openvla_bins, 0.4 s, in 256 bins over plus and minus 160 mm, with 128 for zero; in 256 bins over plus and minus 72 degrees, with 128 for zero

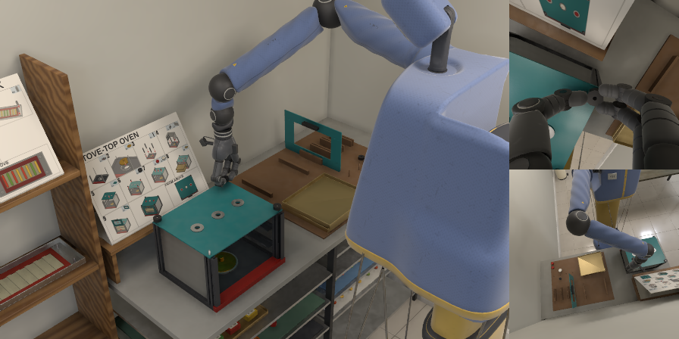R -101 38 2212, 1 84 54, 40 -50 77, 13, tips 0 -21 158, 15 16 159, -15 14 159. Base. Camera 1440, -2 -84 -54

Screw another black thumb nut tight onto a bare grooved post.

127 128 128 129 195 170 0 128 128 128 128 128 128 128 128 128 128 128 128
